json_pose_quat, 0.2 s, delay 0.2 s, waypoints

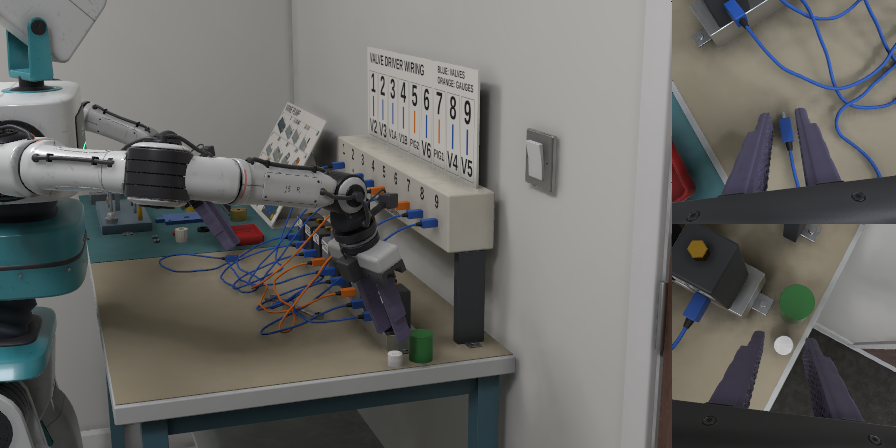R 631 -299 64, 34 16 -93, 43 -90 0, 42. L 427 375 44, 51 -22 -83, -38 -92 0, 25. Base. Camera 264 -1794 626, 18 95 -24, 98 -19 -2
{"right": {"position": [0.631, -0.299, 0.064], "rotation": [0.042, -0.958, -0.214, -0.188], "gripper": 0.042}, "left": {"position": [0.427, 0.375, 0.044], "rotation": [0.058, 0.938, -0.187, 0.286], "gripper": 0.025}, "base": [0.000, 0.000, 0.000]}

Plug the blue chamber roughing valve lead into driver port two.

{"right": {"position": [0.631, -0.298, 0.065]}, "left": {"position": [0.422, 0.377, 0.019], "rotation": [0.053, 0.941, -0.170, 0.287]}}
